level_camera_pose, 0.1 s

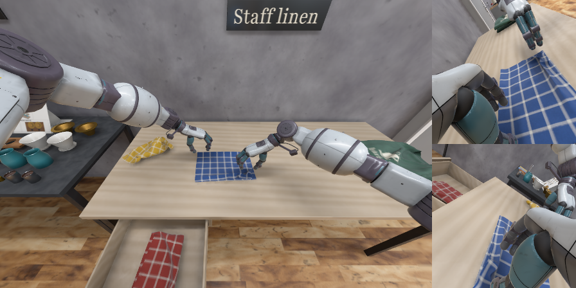R 169 565 492, -15 99 -2, -99 -15 -1, 55, tips 21 21 153, 30 96 155, 6 96 154. L -87 555 614, 12 99 2, -97 12 -22, 55, tips 21 -20 153, 30 -95 155, 6 -96 154. Base. Head 0 40. Camera 1457, 0 64 76, 100 0 0
R542641373485599498401485499055t500500500i500500500m500500500 L478639403512599502403512478055t500500500i500500500m500500500 B500500500 E500500

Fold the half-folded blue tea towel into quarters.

R535643374492600499400492498055t500501500i500499500m500499500 L485641409506600501401506487055t500499500
